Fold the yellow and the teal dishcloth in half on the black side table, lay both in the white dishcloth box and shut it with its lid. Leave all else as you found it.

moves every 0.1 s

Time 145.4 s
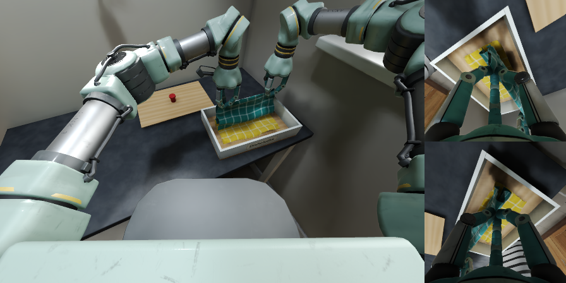C555 R557597381500600500535500406001t500491648i505506646m495508649e586524317 L511597364500600500465500594000t500507647i508494648m495496647e453548325

hold
hold
hold
hold
hold
Re494500502
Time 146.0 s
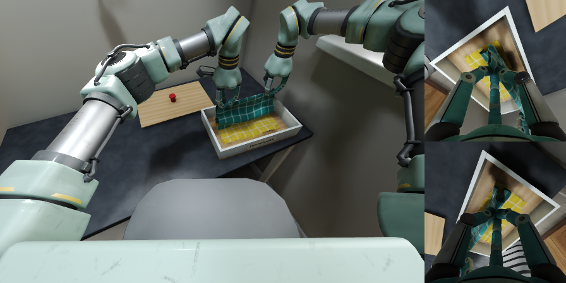C555 R557597381500600500535500406001t500491648i505506646m495508649e586524317 L511597364500600500465500594000t500507647i508494648m495496647e453548325

Re490494502
Re485488502
Re482485502
Re481486502
Re479486502
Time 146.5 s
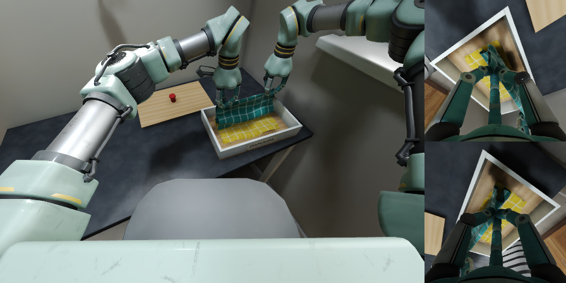C555 R557597381500600500535500406001t500491648i505506646m495508649e582519317 L511597364500600500465500594000t500507647i508494648m495496647e453548325

Re479488502
R500498499
hold
hold
hold
hold
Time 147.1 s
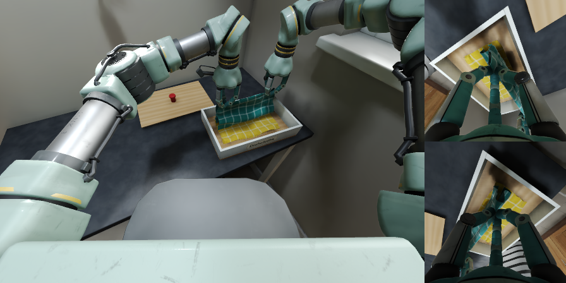C555 R557597381500600500535500406001t500491648i505506646m494508649e578514316 L511597364500600500465500594000t500507647i508494648m495496647e453548325

R502504492 L501504492
R504509484e515504497 L504509484
R508512474e528505493 L507512475e499518500
R511512468e537507489 L510512469
R512513466e541511487 L511513466
